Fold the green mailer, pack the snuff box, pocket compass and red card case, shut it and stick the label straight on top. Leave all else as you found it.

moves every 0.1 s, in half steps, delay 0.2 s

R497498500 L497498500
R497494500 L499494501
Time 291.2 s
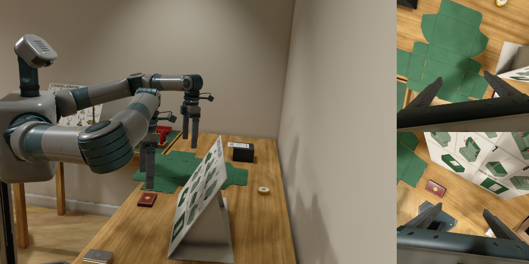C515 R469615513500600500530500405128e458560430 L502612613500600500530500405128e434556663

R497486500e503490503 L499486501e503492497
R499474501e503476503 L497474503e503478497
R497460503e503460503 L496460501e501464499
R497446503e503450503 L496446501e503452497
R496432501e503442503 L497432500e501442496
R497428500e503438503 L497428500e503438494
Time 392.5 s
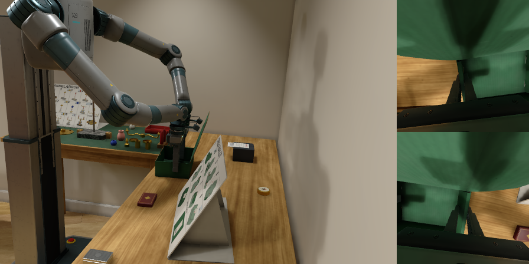C515 R488645613501600501493501400022e440563543 L492650668500600500493500400009e468522723

hold
R500514486
R503498486
R503496486
hold
R500496489
hold
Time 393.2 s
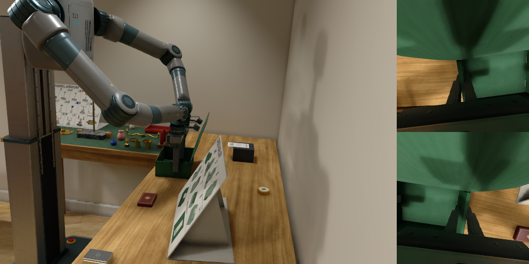C515 R488645612500600502493502400021e440563542 L492650668500600500493500400009e468522723

hold
hold
hold
R499500499497500500513
R499502504497500500515
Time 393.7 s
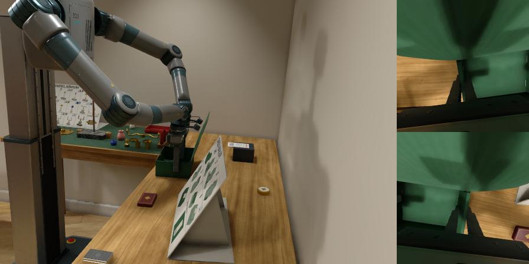C515 R488645612500600502493502400021e440563542 L492650668500600499493499400009e468522723

R499510510497500500500
R499522507
R500532503
R499534501
R499524499
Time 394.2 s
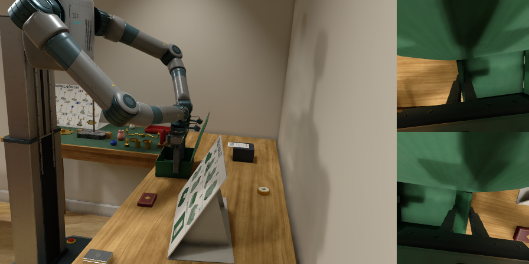C515 R489647613500600500493500400036e440563544 L492650668500600500493500400009e468522723

R499514496500500500464
R500504492
R498500487
R498498484
R498496484
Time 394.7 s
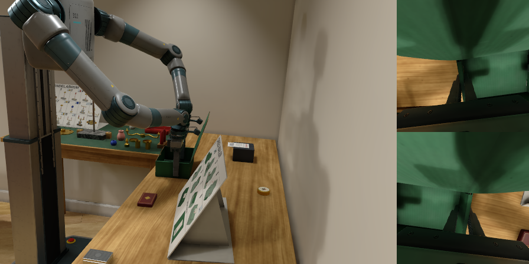C515 R489650612500600501493501400023e439564546 L492650668500600500493500400009e468522723

hold
hold
hold
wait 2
L496502501500500500512
L496498501
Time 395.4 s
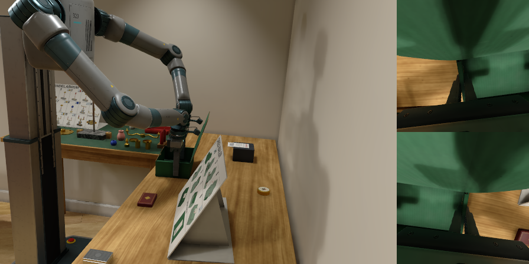C515 R488650611500600500493500400009e439564544 L492650668500600500493500400009e468522723

L497496500
L499482499
L497440497e505462515
L496392496e502434532
L491364486497506494500e497418544
